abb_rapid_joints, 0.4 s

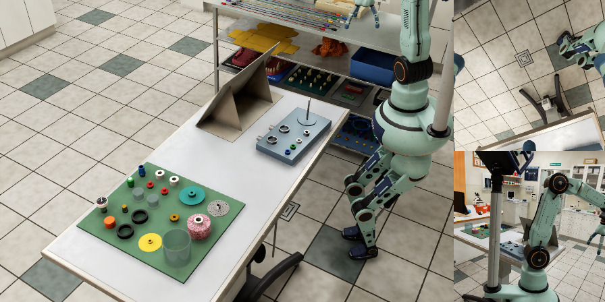R joints 79 5 106 8 68 -171, 93 -398 251, 0 0 -100, 0 100 0, 142, tips 0 -82 147, 71 41 147, -71 41 147. Torso joints 282. Base. Camera 808 1664 1225, -3 -76 -64, -100 5 0
MoveAbsJ [78.5,4.9,106.0,8.0,67.9,-171.5], vmax, fine, tool0;
g_MoveTo 142.1;
Set_thumb [0.0,-81.8,146.7];
Set_index [70.7,40.7,146.7];
Set_middle [-70.7,40.8,146.7];
Set_torso [282.1];
Set_base [0.0,0.0,0.0];

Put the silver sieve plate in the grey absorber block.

MoveAbsJ [78.4,4.8,106.0,7.9,67.9,-171.3], vmax, fine, tool0;
Set_base [8.2,57.4,-4.3];
